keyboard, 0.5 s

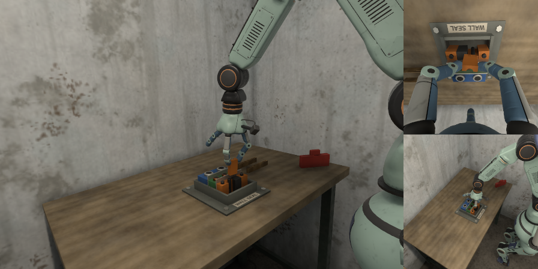R 77 261 736, -5 100 8, -99 -4 -14, 90, tips 0 -25 147, 18 12 148, -97 56 127. Base. Camera 397, -1 24 97, 100 6 0

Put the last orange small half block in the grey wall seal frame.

> d2 s11 q4 x15
